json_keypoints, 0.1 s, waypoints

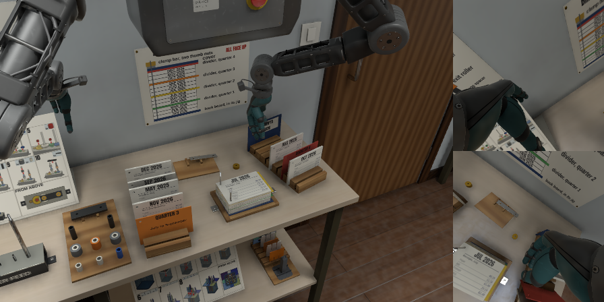R 144 -217 171, -59 0 -80, 80 -3 -59, 13, tips 15 33 124, 23 61 125, 6 61 125, -10 40 66. L 284 347 295, 0 0 -100, -100 0 0, 96, tips 15 12 123, 21 -106 124, 4 -106 125, -13 -107 122. Base. Camera -777 295 915, 73 -31 -61, -39 -92 0
{"right": {"points": [215.2, -217.9, 267.4, 130.7, -216.9, 180.6, 156.9, -217.9, 161.2], "thumb": [14.5, 33.3, 124.0], "index": [23.4, 60.9, 125.4], "middle": [6.2, 60.8, 125.1], "ring": [-9.8, 40.3, 65.8]}, "left": {"points": [283.7, 347.4, 415.1, 225.6, 347.3, 295.1, 341.6, 347.2, 295.1], "thumb": [15.1, 12.0, 123.1], "index": [21.1, -105.7, 124.2], "middle": [4.0, -106.2, 125.3], "ring": [-12.5, -106.9, 121.5]}, "base": [0.0, 0.0, 0.000]}

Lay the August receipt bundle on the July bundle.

{"right": {"points": [200.2, -249.1, 277.7, 131.7, -250.0, 177.8, 161.0, -249.5, 163.1], "thumb": [14.5, 33.1, 124.0], "index": [23.3, 60.1, 125.4], "middle": [6.1, 60.8, 125.0], "ring": [-9.8, 40.3, 65.9]}, "left": {"points": [284.2, 347.4, 415.3, 226.2, 347.4, 295.3, 342.2, 347.4, 295.3]}, "base": [0.2, 0.2, -0.001]}
